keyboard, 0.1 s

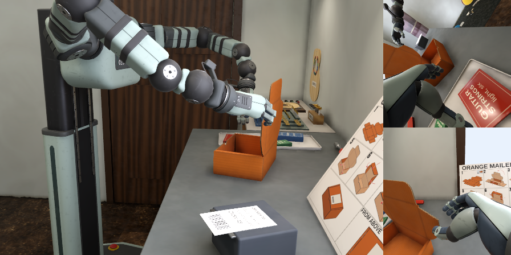R 160 188 876, 31 57 76, 94 -8 -33, 36, tips 12 15 104, 17 64 105, 3 64 105, -11 64 102. L 189 302 1307, 8 100 -3, 24 1 97, 81, tips 13 23 96, 18 -101 97, 3 -103 97, -10 -104 93. Base. Camera 390, 0 25 97, 100 -1 0

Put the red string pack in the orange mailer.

L> a2 f1 w13 i1 j1
